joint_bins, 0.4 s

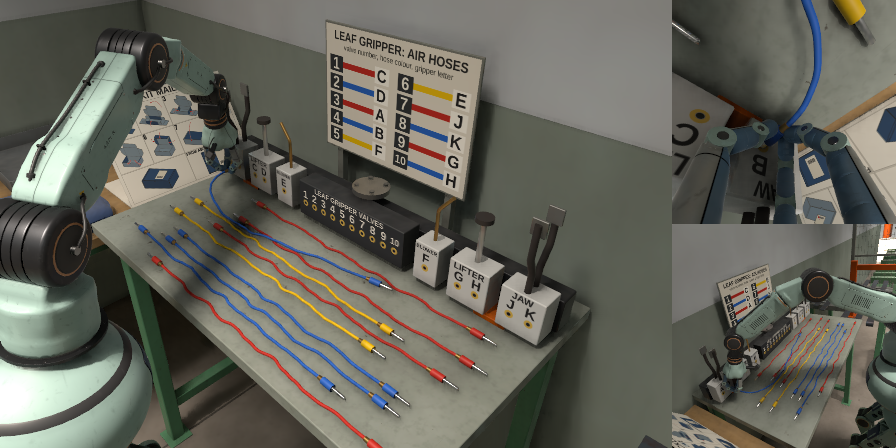R joints -34 51 67 -4 43 -64, 563 390 59, 19 14 -97, -19 98 11, 5, tips 0 -16 146, 5 6 144, -6 6 143. Torso joints 290. Base. Camera -171 -789 752, 59 60 -54, 71 -70 0

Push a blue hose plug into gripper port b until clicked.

123 116 158 99 93 160 51 128 106 138 157 144 143 104 142 142 128 128 128 128
